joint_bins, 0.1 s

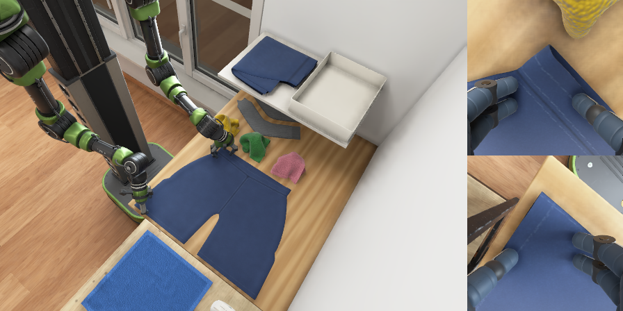R joints -15 -16 103 -36 -69 -112, 397 -198 18, 0 0 -100, -71 70 0, 53, tips 0 -35 146, 12 34 147, -12 34 147. L joints -9 -4 93 -35 -67 -118, 478 213 19, 0 0 -100, 71 71 0, 53, tips 0 35 145, 12 -34 147, -12 -34 147. Torso joints 723. Base. Camera 949 -368 1241, -30 42 -85, 76 64 5

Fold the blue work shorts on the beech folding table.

128 128 128 128 128 128 88 128 130 128 128 126 128 128 126 128 128 128 128 128 128 128 88 128 126 128 128 130 128 128 130 128 128 128 128 128
